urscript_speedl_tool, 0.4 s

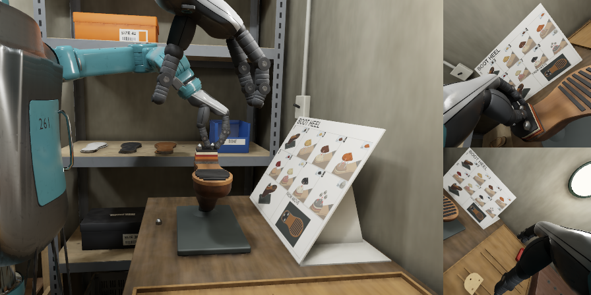R -16 -3 400, 0 100 0, 97 0 24, 96, tips 15 -12 123, 21 106 124, 4 106 125. L -18 114 821, 0 100 0, -97 0 -25, 8, tips 15 -33 124, 24 -56 125, 6 -56 125. Base. Camera 314, 0 15 99, 100 -2 0

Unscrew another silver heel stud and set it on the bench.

speedl(in_tool([0.000, 0.000, 0.000, 0.00, 0.00, 0.00]), a=5) # right
rq_move(0) # right
set_thumb([0.000, 0.000, 0.000]) # right
set_index([0.000, 0.000, 0.000]) # right
set_middle([0.000, 0.000, 0.000]) # right
speedl(in_tool([-0.001, 0.000, 0.000, 0.01, 0.00, -2.07]), a=5) # left
rq_move(255) # left
set_thumb([0.000, 0.000, 0.000]) # left
set_index([0.000, 0.000, 0.000]) # left
set_middle([0.000, 0.000, 0.000]) # left
set_base([0.000, 0.000, 0.000])
